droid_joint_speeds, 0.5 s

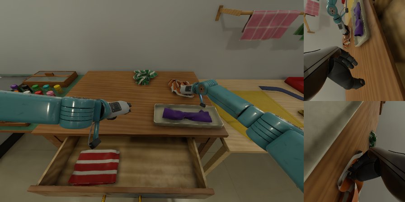R joints 74 24 -63 49 59 -34 -60, 768 -236 844, 61 -36 -70, 42 90 -9, 0, tips 16 39 126, 22 51 126, 6 50 125. L joints 111 47 -110 133 36 -63 37, 497 146 942, 47 32 -82, -56 83 0, 44, tips 15 -17 125, 21 -76 126, 4 -77 126. Torso joints 249. Base. Head 0 42. Camera 176 0 1310, 74 0 -67, 0 -100 0

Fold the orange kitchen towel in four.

[0.15, 0.11, 0.05, 0.26, -0.01, -0.33, 0.17, 1.00, 0.000, 0.000, 0.000, 0.000, 0.000, 0.000, 0.000, 0.000, 0.000, 0.00, 0.00, 0.00, 0.00, 0.00, 0.00, 0.00, 0.54, 0.000, 0.000, 0.000, 0.000, 0.000, 0.000, 0.000, 0.000, 0.000, 0.000, 0.000, 0.000, 0.000, 0.00, 0.00]
